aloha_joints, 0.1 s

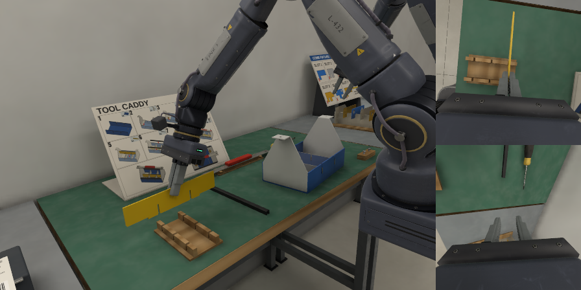R joints -57 47 -95 115 62 38 11, 480 -323 1069, 48 -14 -86, 86 23 45, 31. L joints -2 36 -32 96 -36 39 -84, 459 464 952, 0 40 -92, 100 3 1, 2. Torso joints 576. Base. Camera -103 781 1253, 74 -60 -30, -65 -76 -6
[-0.029, 0.633, -0.554, 1.683, -0.626, 0.682, -1.474, 0.02, -0.999, 0.815, -1.654, 2.004, 1.083, 0.661, 0.194, 0.28, 0.576, 0.000, 0.000, 0.000]

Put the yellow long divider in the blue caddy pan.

[-0.118, 0.565, -0.564, 1.701, -0.551, 0.780, -1.317, 0.00, -0.998, 0.815, -1.653, 2.004, 1.083, 0.662, 0.194, 0.28, 0.576, 0.000, 0.000, 0.000]
